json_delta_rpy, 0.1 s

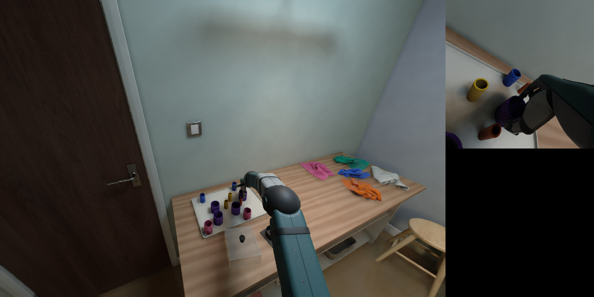R 787 76 838, 2 0 -100, 100 8 2, 32, tips 15 13 124, 15 78 125, 6 43 73. Base. Camera 32 177 1530, 90 4 -44, 4 -100 0

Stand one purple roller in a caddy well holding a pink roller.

{"arm": {"position": {"x": 0.1, "y": 0.0, "z": 3.9}, "grip": 0.17}}
